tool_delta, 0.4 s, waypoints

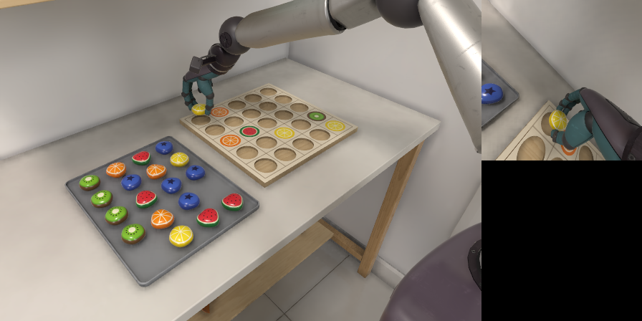R -107 452 791, 0 100 1, -79 -1 61, 35, tips 15 20 124, 24 70 126, 6 70 125, -10 43 56, -22 41 51. Camera 1256, 0 62 78, 100 0 0

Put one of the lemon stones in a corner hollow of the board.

R501499514500500500485t501511498i499494499m500495499r500500500l501500500
